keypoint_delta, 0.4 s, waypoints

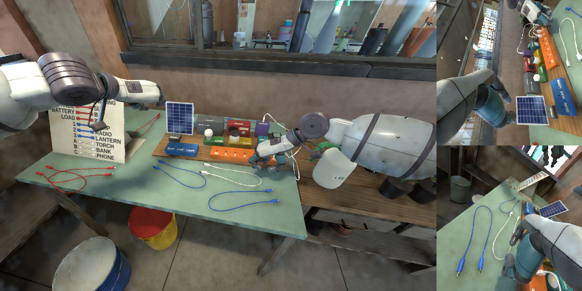R 187 501 423, 0 100 0, -97 0 26, 11, tips 24 36 133, 26 80 135, 9 54 92. L -243 271 532, -20 69 70, -91 14 -39, 11, tips 22 -36 153, 24 -81 155, 9 -54 92. Base. Camera 577, 0 66 75, 100 0 0

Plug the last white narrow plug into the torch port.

R492449498493499496506499506t500503500i500497499m500500499 L550500463522500508534499501t500500500i500500500m500500500 B500500500
